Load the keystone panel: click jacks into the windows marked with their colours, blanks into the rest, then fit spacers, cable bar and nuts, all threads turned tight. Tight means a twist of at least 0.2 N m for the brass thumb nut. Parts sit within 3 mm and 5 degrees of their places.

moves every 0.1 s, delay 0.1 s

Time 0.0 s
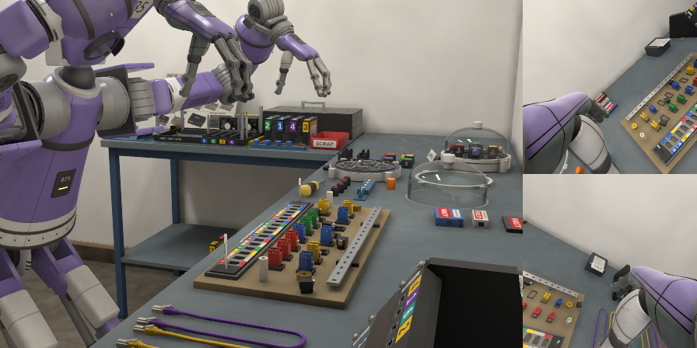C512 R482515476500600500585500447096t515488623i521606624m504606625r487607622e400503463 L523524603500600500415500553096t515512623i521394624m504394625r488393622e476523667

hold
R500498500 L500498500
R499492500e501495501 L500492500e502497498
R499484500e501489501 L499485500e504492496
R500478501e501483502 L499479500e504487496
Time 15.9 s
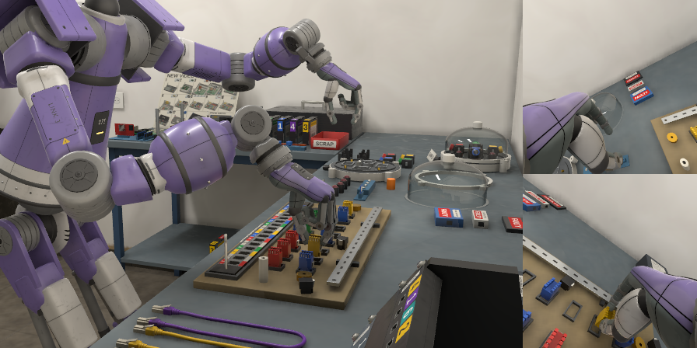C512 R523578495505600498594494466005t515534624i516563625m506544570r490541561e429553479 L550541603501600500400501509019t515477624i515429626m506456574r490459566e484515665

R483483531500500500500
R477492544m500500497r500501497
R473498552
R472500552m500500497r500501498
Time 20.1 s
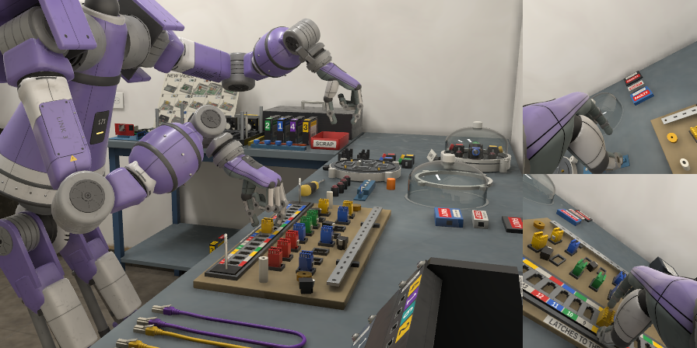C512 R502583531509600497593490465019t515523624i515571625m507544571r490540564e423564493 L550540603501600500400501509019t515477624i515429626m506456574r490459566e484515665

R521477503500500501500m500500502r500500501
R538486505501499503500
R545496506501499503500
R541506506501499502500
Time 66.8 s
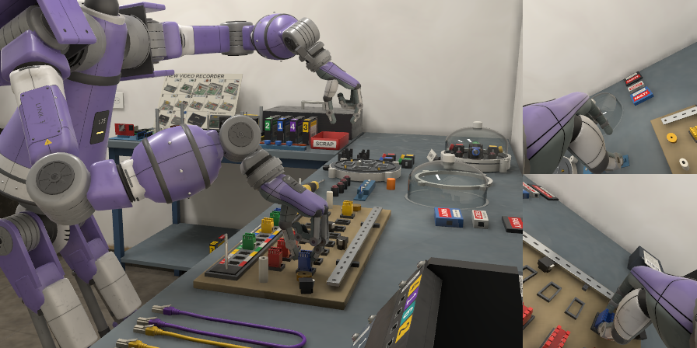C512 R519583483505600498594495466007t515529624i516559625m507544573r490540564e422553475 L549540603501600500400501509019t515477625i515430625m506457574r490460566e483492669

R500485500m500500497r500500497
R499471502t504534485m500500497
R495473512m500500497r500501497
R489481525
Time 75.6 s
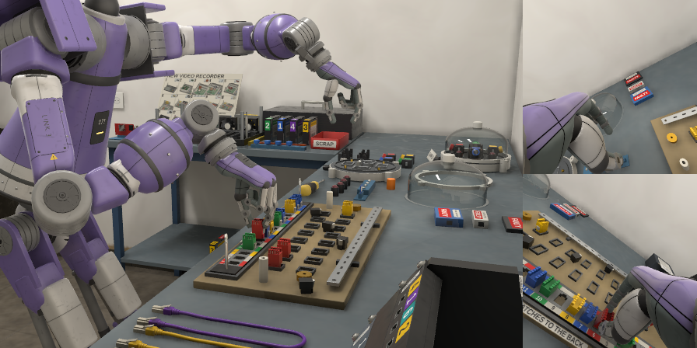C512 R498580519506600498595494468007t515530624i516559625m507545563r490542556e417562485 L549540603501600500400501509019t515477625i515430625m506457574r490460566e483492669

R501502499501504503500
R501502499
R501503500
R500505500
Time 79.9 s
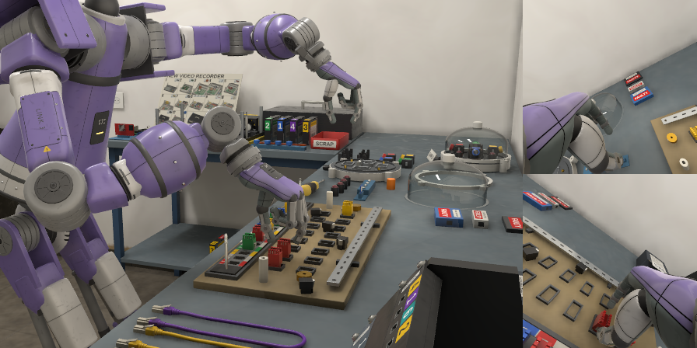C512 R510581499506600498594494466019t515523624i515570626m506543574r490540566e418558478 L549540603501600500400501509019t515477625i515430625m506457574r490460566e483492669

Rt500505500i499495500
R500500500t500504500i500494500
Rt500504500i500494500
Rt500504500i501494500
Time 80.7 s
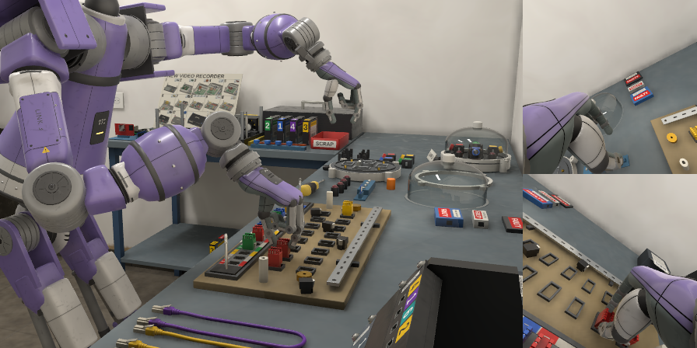C512 R510583499506600498594494466007t515530624i516561626m506544574r490540565e418558479 L549540603501600500400501509019t515477625i515430625m506457574r490460566e483492669

R500497500m500500497r500500497
R500484501t504533485i503467482m500500497r500500497
R500471500500499500500i506467483m500500497
R498473499500491500500m500500497r500500497
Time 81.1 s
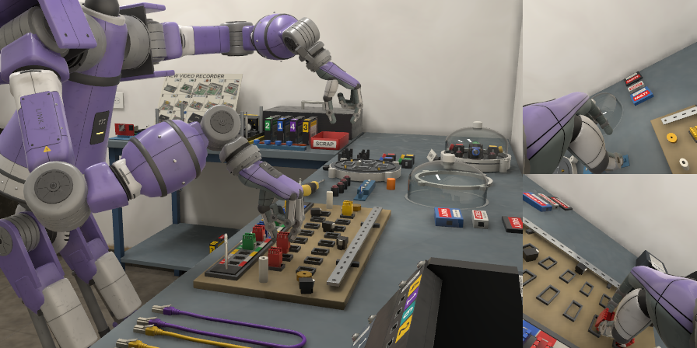C512 R510578499506600498594494466006t515531624i516560625m506544570r490540561e418557478 L549540603501600500400501509019t515477625i515430625m506457574r490460566e483492669

R495481497500481501500
R493491496500473501500m500500497r500501497
R492497495500468500500
R491500495500464500500m500500497r500501498
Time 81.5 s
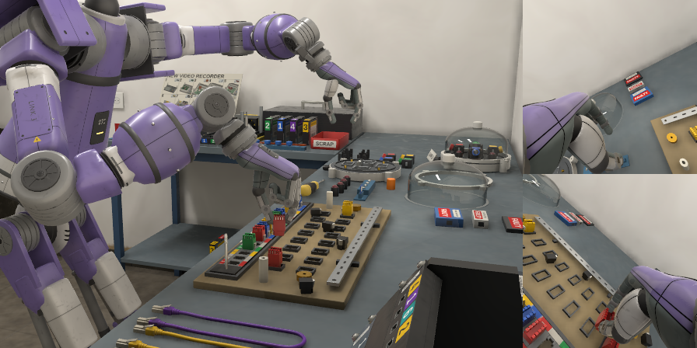C512 R507571498505600499600495497006t515531624i516560625m507544566r490541558e417552471 L549540603501600500400501509019t515477625i515430625m506457574r490460566e483492669

R491500495500461500500
R490500494501458500500
R490500493501456500500m500501498r500502499
R490500493501455500500
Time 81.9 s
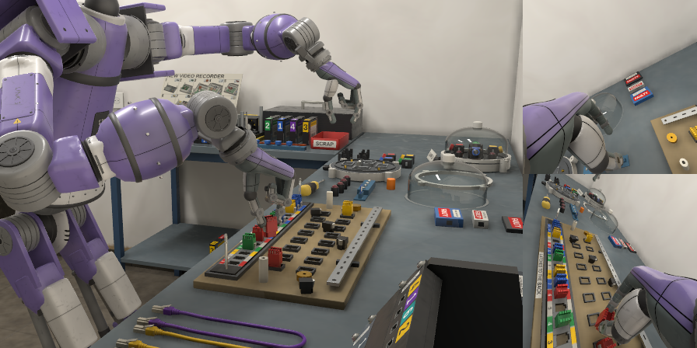C512 R503571496505600502584495555006t515531624i516560625m507544564r490542556e413543461 L549540603501600500400501509019t515477625i515430625m506457574r490460566e483492669

R489501494500452500500
R489500495500451500500
R488500495500450501500
R488500494500451501500
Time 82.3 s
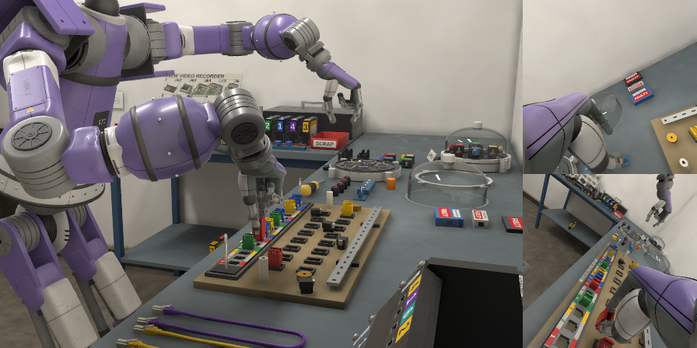C512 R498571493503600505527495596006t515531624i516560625m507545563r490544555e421538459 L549540603501600500400501509019t515477625i515430625m506457574r490460566e483492669

R489501494500453501500
R490501495499454501500e532480506
R490500496499455501500e529471501
R490500495499458501500e524468500
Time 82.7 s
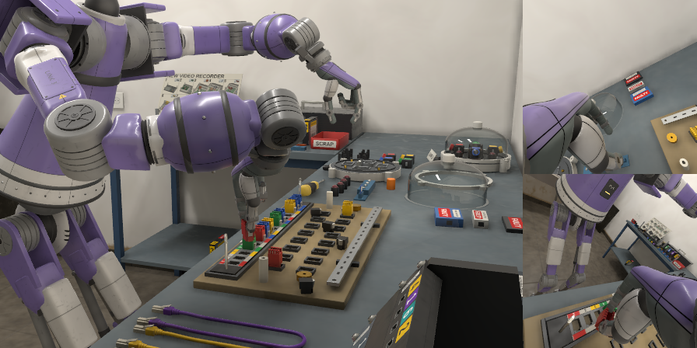C512 R493571491499600505458495591006t515531624i516560625m507545563r490544555e435532463 L549540603501600500400501509019t515477625i515430625m506457574r490460566e483492669

R490500495499461500500e520470501
R491500495500465500500e516474501
R493502496500469501500e514478502
R494508497500475501500e511485503
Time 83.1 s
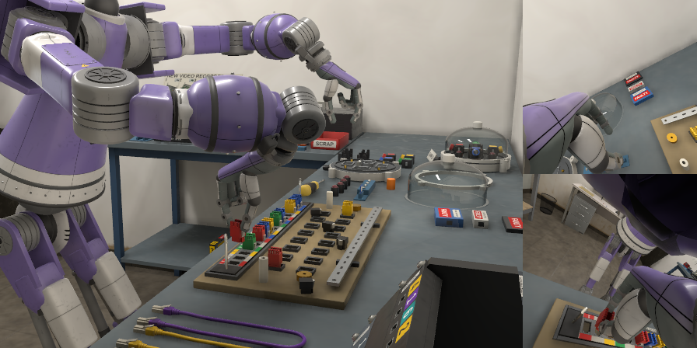C512 R489572489496600503415495553006t515531624i516560625m507545563r490544555e443519463 L549540603500600500400500509019t515477625i515430625m506457574r490460566e483492669

R496514498500483500500e507493504
R498519499500491500500e505497504
R499519500e505498503
R500512500
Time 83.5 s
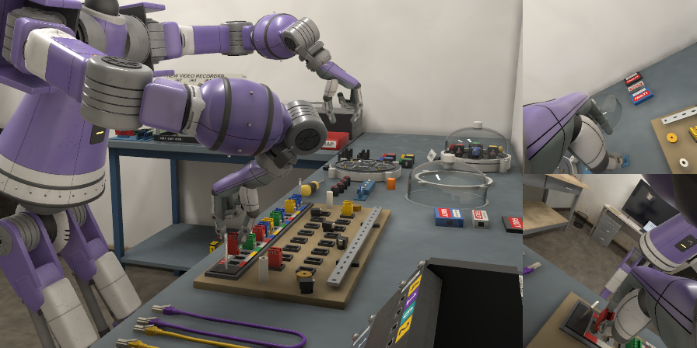C512 R487578488495600502406494534006t515531624i516560625m507545563r490544555e447515464 L549540603501600500400501509019t515477625i515430625m506457574r490460566e483492669

hold
hold
hold
R500501501496500500500
R500502502494501500500
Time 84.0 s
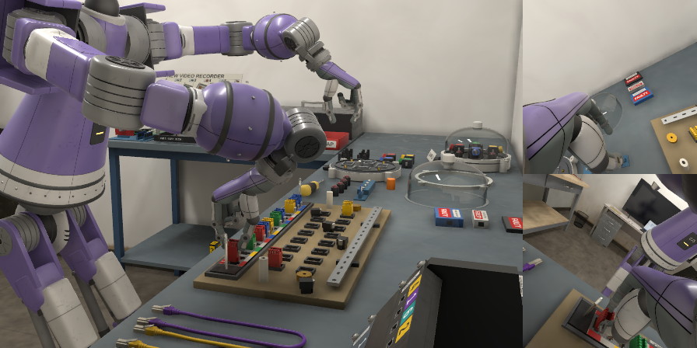C512 R487580488495600502406494534006t515531624i516560625m507545563r490544555e448515464 L549540603501600500400501509019t515477625i515430625m506457574r490460566e483492669

R500502502
R499503501499500500500
R499506500
R500508500
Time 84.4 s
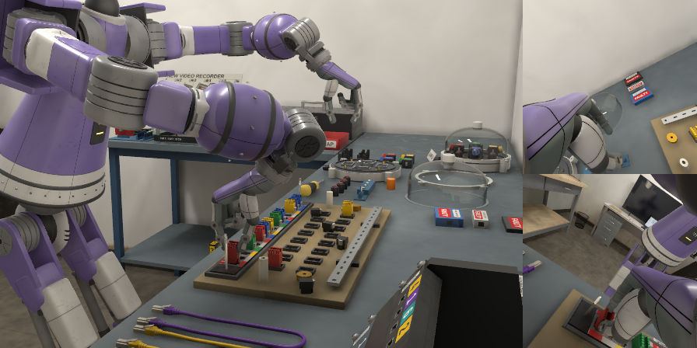C512 R487581489495600497406496535006t515531624i516560625m507545563r490544555e448515465 L549540603501600500400501509019t515477625i515430625m506457574r490460566e483492669

R500512500
R500515500
R500514499
R500510500
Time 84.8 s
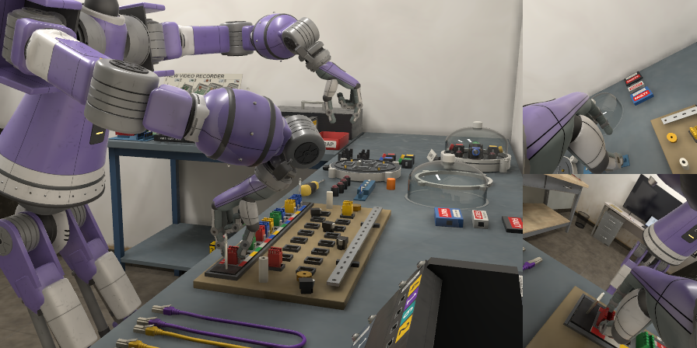C512 R487584489495600497406496535006t515531624i516560625m507545563r490544555e449516466 L549540603501600500400501509019t515477625i515430625m506457574r490460566e483492669

R500504500
R500499500
R500498500
hold
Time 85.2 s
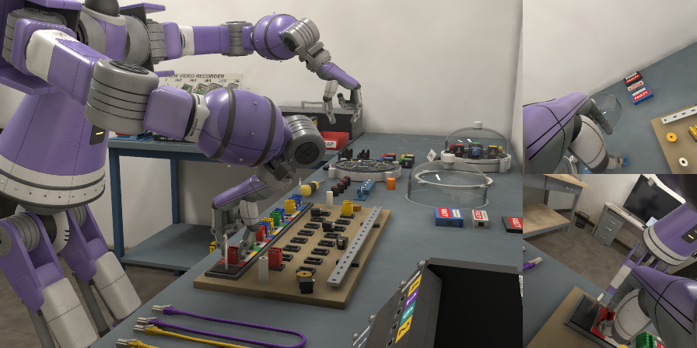C512 R487583489495600497406496534006t515531624i516560625m507545563r490544555e449516466 L549540603500600500400500509019t515477625i515430625m506457574r490460566e483492669

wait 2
Rt503526490i505474488
Rt501509497i502491497
Rt500499500i500501500
Rt500499500
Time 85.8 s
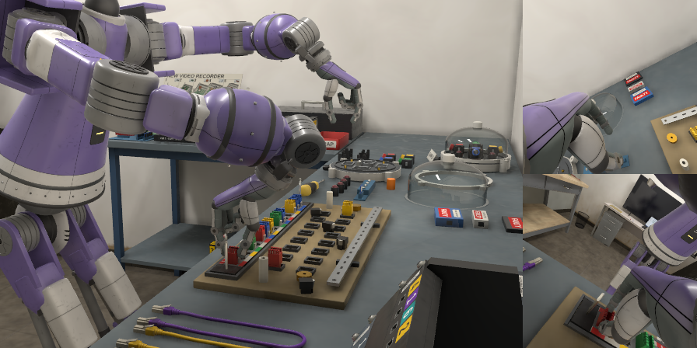C512 R487583489495600497406496535007t515531624i516561625m507545563r490544555e449516466 L549540603501600500400501509019t515477625i515430625m506457574r490460566e483492669

Rt500499500i499501500
Rt500498500i499501500
Rt500495500i500505500m500500502r500499502
Rt500493500i500509499r500499505
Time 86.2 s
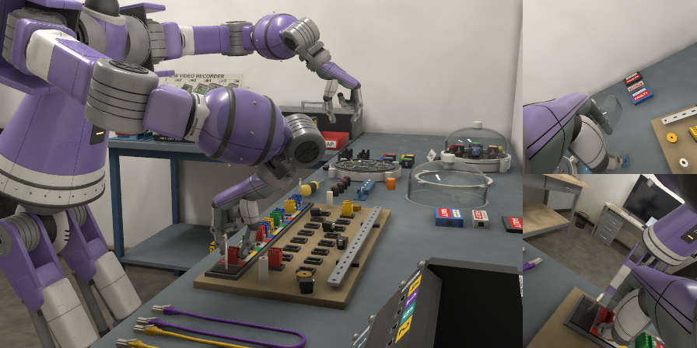C512 R487583489495600497406496535011t515528624i515564626m507545563r490544556e449516466 L549540603501600500400501509019t515477625i515430625m506457574r490460566e483492669

Rt500496500i500507499m500499507r500499505
Ri500503500m500500506r500499505
R500498500m500500506r500499505
R500487500m500500505r500499504e500489497
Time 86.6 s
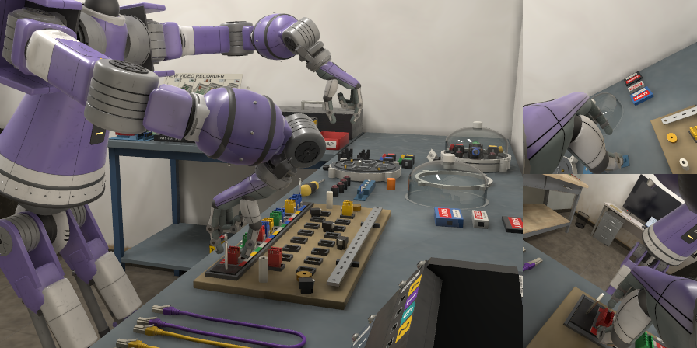C512 R487583489495600497406496535020t515523624i515571625m507544569r490542562e449516466 L549540603501600500400501509019t515477625i515430625m506457574r490460566e483492669

R503476500m500500502r500499503e503479497
R519477498501500500500m500500502r500499502e514482509
R535485497502499500500e526492524
R539497498503499500500e530500535
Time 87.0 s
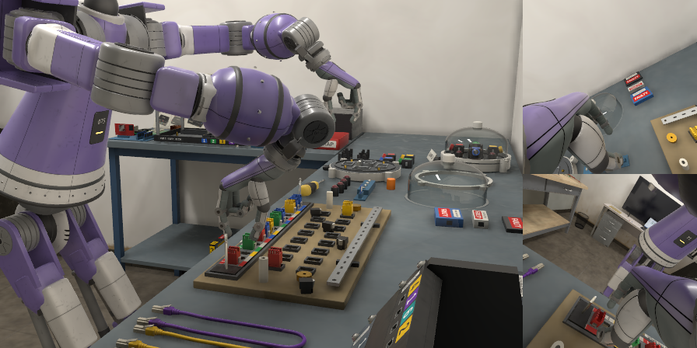C512 R493574488495600498406496534019t515523624i515571625m507544573r490540566e451510466 L549540603501600500400501509019t515477625i515430625m506457574r490460566e483492669

R537505498503499500500m499499501e531505543
R523509498e522506535
R508511500
R501506499
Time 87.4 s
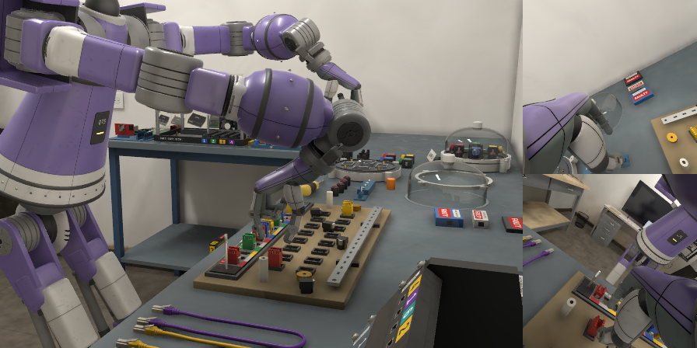C512 R506576487495600502406494533019t515523624i515570625m506543574r490540566e463511482 L549540603500600500400500509019t515477625i515430625m506457574r490460566e483492669

hold
hold
hold
R501507500500501500500
R501514500
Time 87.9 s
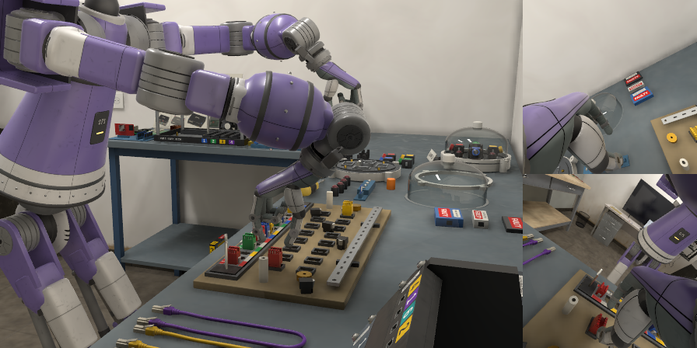C512 R506577487495600501406495533019t515523624i515570625m506543574r490540566e464512483 L549540603501600500400501509019t515477625i515430625m506457574r490460566e483492669

R500514501501501500500
R500510500t500502500i500497500
Rt500504500i500495500
Ri500495500
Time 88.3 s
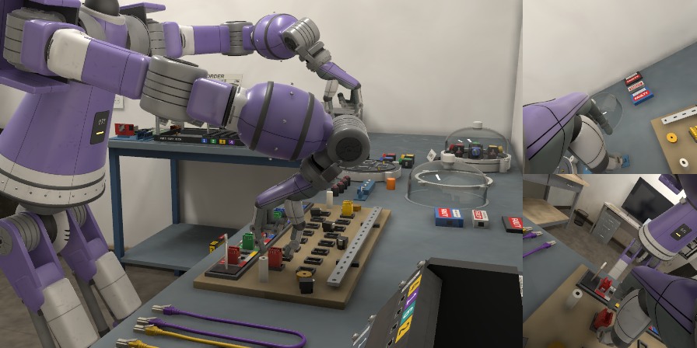C512 R506583487495600502406495535018t515523624i515570626m506543574r490540566e465515487 L549540603501600500400501509019t515477625i515430625m506457574r490460566e483492669

Rt500504501i500495500
R500500500t500503500i500495500
Rt500504500i500495500
Rt500505500i500494500
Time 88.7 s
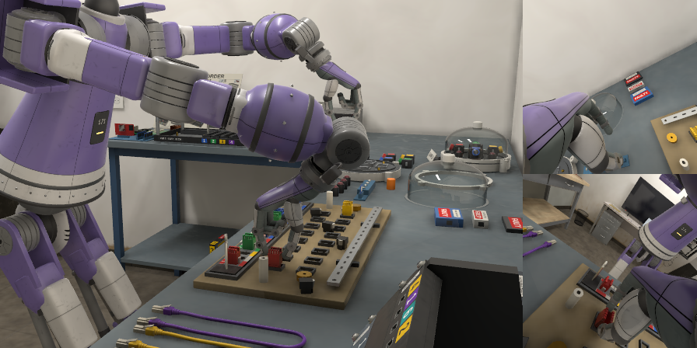C512 R506583487495600502406495534011t515528625i516564626m506543574r490540566e465515487 L549540603501600500400501509019t515477625i515430625m506457574r490460566e483492669

Rt500505499i500494498
Rt502518494i503481493m500500498r500500498
Rt503530487i506471485m501500497r500500497
R500498500t504534485i507468484
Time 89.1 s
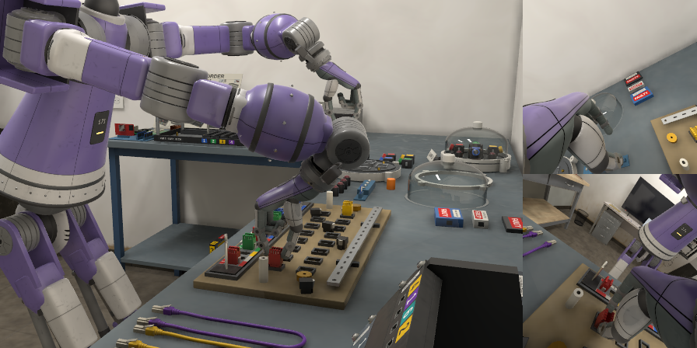C512 R506583487495600502406495534007t515529625i515560625m506543574r490540566e465515487 L549540603501600500400501509019t515477625i515430625m506457574r490460566e483492669

R500483501t504534485i507467483m500500497r500500497
R500469502500502500500m500500497r500500497
R500472508500512500500m500500497
R501483517500523500500m500500497r500500497
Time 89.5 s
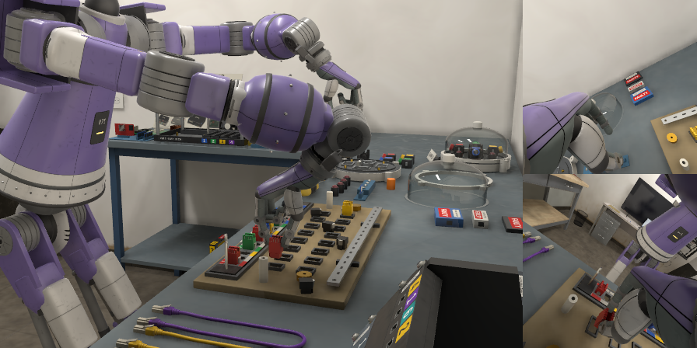C512 R506576488495600502407495535006t515531624i516560625m506543570r490540562e463512483 L549540603501600500400501509019t515477625i515430625m506457574r490460566e483492669

R502493523500531500500e488499482
R502498527500536500500m500500497r500501497e484502478
R502500531501541500500e478505473
R502501533501544500500m500500497r500501498e473507470
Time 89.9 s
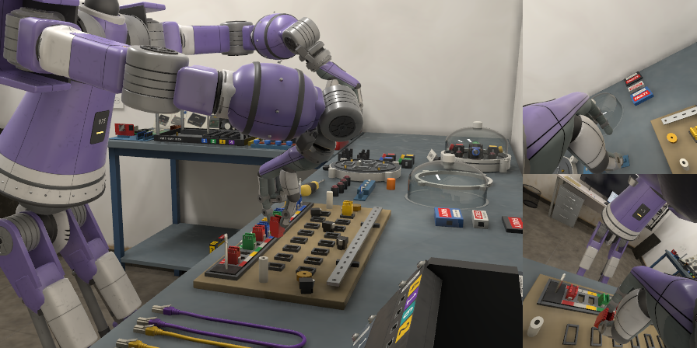C512 R507571497497600503430496572006t515531624i516560625m507544567r490541558e458511475 L549540603501600500400501509019t515477625i515430625m506457574r490460566e483492669

R503501534501547500500e469506470
R503501537501550499500e468504471
R503500536501548499500m500501499r500501499e472499476
R502500533501544499500e481492483
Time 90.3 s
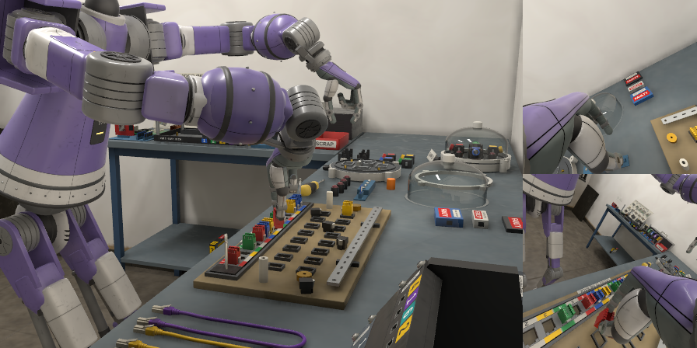C512 R508572512500600504493496600006t515531624i516560625m507544564r490542557e446513462 L549540603500600500400501509019t515477625i515430625m506457574r490460566e483492669

R502500530501540499500e489485489
R502500526501534499500
R502501522501530499500
R501501523501529499500e503504503
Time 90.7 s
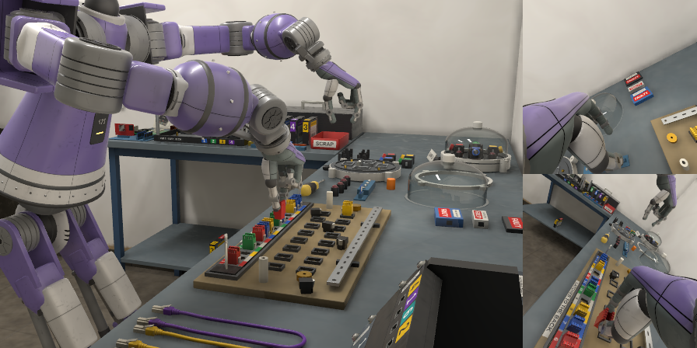C512 R509572525502600503550496587006t515531624i516560625m507545563r490543556e441507457 L549540603501600500400501509019t515477625i515430625m506457574r490460566e483492669

R500500525501530500500e502525507
R502500526500534500500e507533514
R504500526500536499500
R504499530500540499500
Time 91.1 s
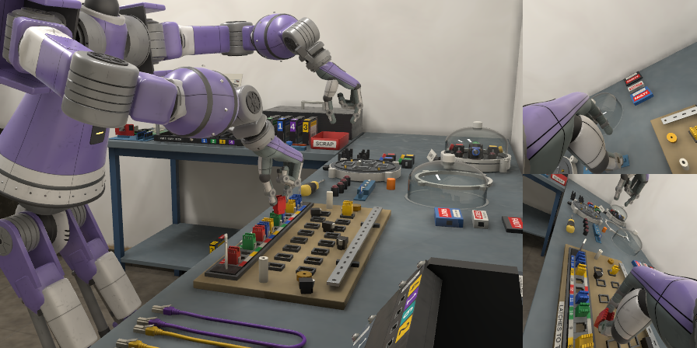C512 R509572536503600502583496556006t515531624i516560625m507545563r490543556e443515461 L549540603500600500400501509019t515477625i515430625m506457574r490460566e483492669

R504500531500542499500
R503499531500541499500e532523551
R502501528500537499500e529517552
R502507523499530500500
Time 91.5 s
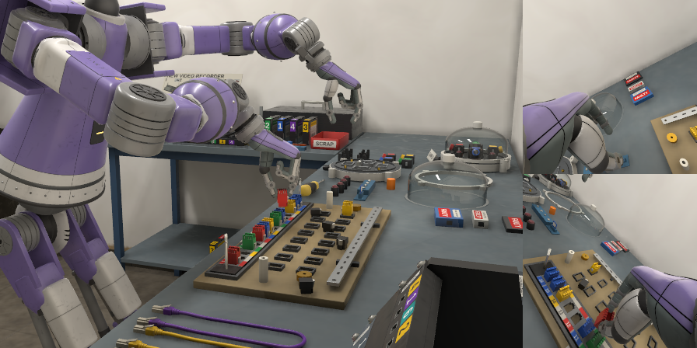C512 R511571548506600501600494499006t515531624i516560625m507545563r490543556e455526478 L549540603500600500400500509019t515477625i515430625m506457574r490460566e483492669

R501514516499522500500
R500519509499512500500
R500520502
R500513499
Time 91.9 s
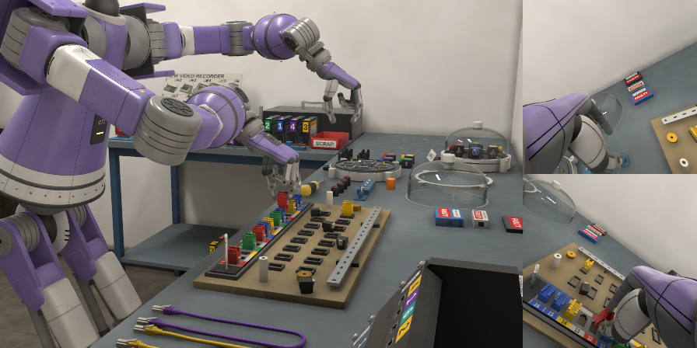C512 R512577556506600498594494466006t515531624i516560625m507545563r490543556e460533494 L549540603501600500400501509019t515477625i515430625m506457574r490460566e483492669

R500505500
hold
hold
R500500499501500501500
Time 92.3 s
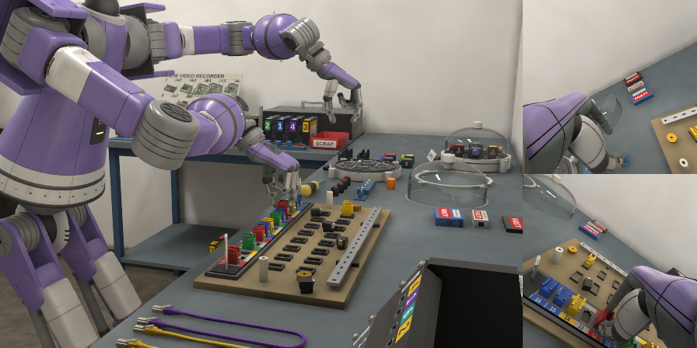C512 R512580556506600498594494466006t515531624i516560625m507545563r490543556e459534494 L549540603501600500400501509019t515477625i515430625m506457574r490460566e483492669

R500501498501499502500
R500502499501499502500
R501503500
R500506500
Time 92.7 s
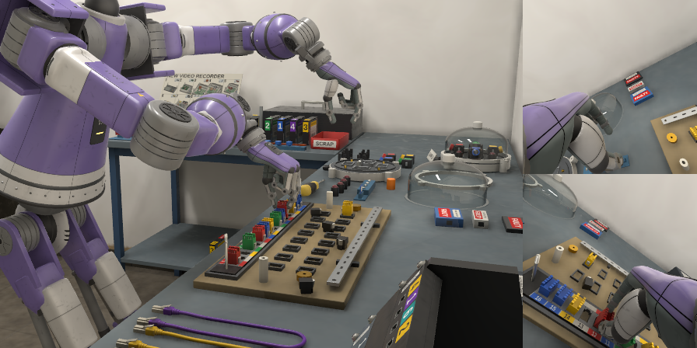C512 R512580556504600499594496467006t515531624i516560625m507545563r490543556e459534493 L549540603501600500400501509019t515477625i515430625m506457574r490460566e483492669

R500508500
R500512500
R500515499e498503501
R500514499
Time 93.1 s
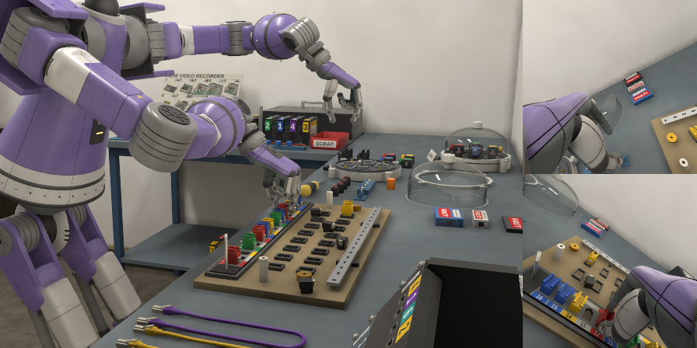C512 R512583556504600500594496467006t515531624i516560625m507545563r490543556e458536494 L549540603501600500400501509019t515477625i515430625m506457574r490460566e483492669

hold
R500505499
R500499499
R500498500
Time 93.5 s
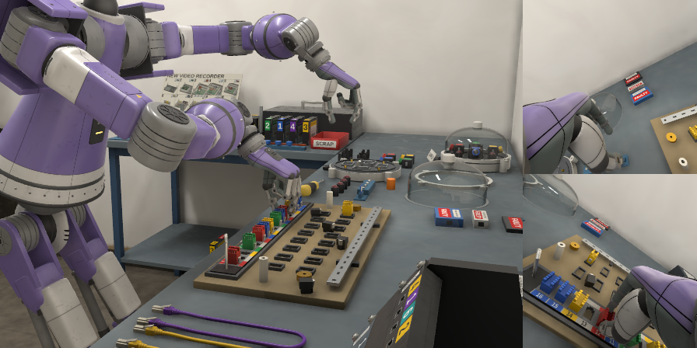C512 R512583556504600500594496467006t515531624i516560625m507545563r490543556e458535493 L549540603501600500400501509019t515477625i515430625m506457574r490460566e483492669

hold
hold
hold
Rt503526490i505474489
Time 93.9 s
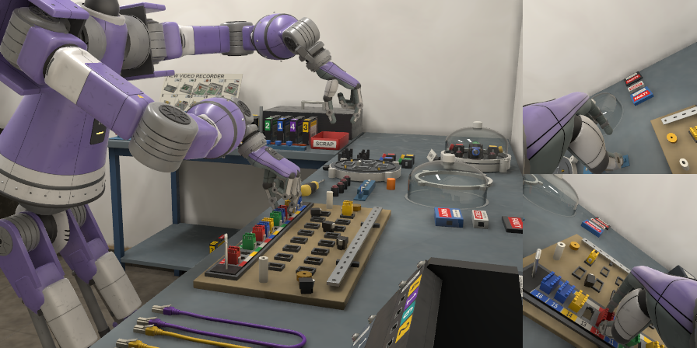C512 R512583556503600499594497467007t515531624i515560625m507545563r490543556e459535493 L549540603501600500400501509019t515477625i515430625m506457574r490460566e483492669

Rt501509497i502491497
Rt500499500i500501500
Rt500499500i500501500
Rt500499500i499501500
Rt500498500i499502500
Rt500495500i500505500m500500502r500499502
Rt500494500i500508500m500499505r500499505
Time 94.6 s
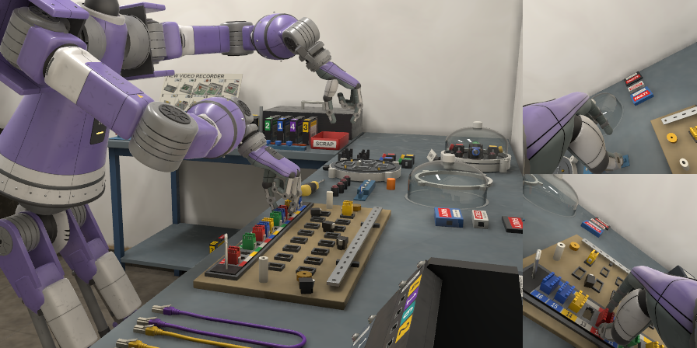C512 R512583556503600499594497466011t515528624i515563626m507545563r490543556e459535493 L549540603501600500400501509019t515477625i515430625m506457574r490460566e483492669

Rt500496500i500506500m500499504r500498506
Rm500499507r500498506
R500498500m499500506r500499505
R502484500m499500505
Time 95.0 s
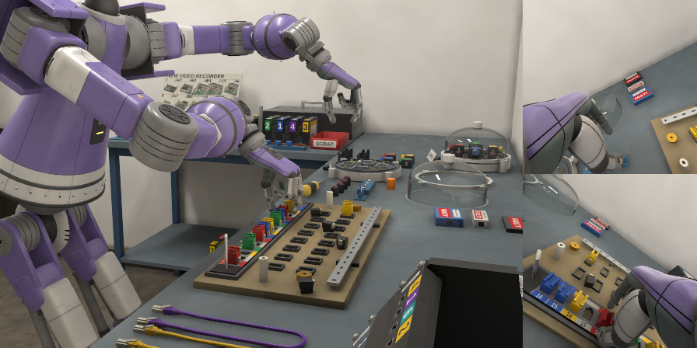C512 R512583556503600499594497467019t515523624i515570626m507543568r490540562e459535493 L549540603501600500400501509019t515477625i515430625m506457574r490460566e483492669

R508471502r500500502
R524475507499500500500m500500502e515483512
R541486511r500500501e518483522
R553495514e517485531
